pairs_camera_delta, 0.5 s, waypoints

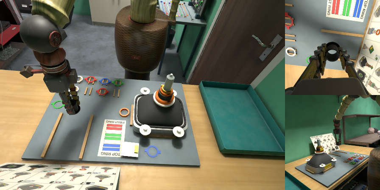R -263 40 560, -10 65 75, 16 75 -64, 33. Base. Camera 1400, 10 -65 -75

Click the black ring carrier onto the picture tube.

position x=+179 y=-83 z=-47 rotation rx=+0.4 ry=+0.3 rz=-0.2 grip=-7
